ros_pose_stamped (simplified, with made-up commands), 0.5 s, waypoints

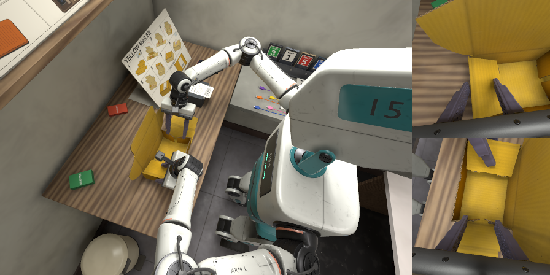R 499 -122 83, -1 28 -96, 100 3 0, 63. L 493 66 69, 48 -6 -88, 3 -100 9, 56. Base. Camera 318 277 874, 5 -47 -88, -96 -28 9
right_pose: {position: {x: 0.4989, y: -0.1222, z: 0.0826}, orientation: {x: -0.690, y: -0.710, z: -0.101, w: 0.102}}
right_gripper: {position: 0.0631}
left_pose: {position: {x: 0.4934, y: 0.0660, z: 0.0691}, orientation: {x: 0.969, y: 0.027, z: 0.244, w: 0.038}}
left_gripper: {position: 0.0565}
base: {forward: 0.0000, left: 0.0000, turn_left: 0.000}

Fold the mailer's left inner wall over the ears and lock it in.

right_pose: {position: {x: 0.4975, y: -0.1222, z: 0.0767}, orientation: {x: -0.687, y: -0.713, z: -0.098, w: 0.099}}
left_pose: {position: {x: 0.4925, y: 0.0743, z: 0.0470}, orientation: {x: 0.953, y: 0.016, z: 0.302, w: -0.012}}
left_gripper: {position: 0.0357}
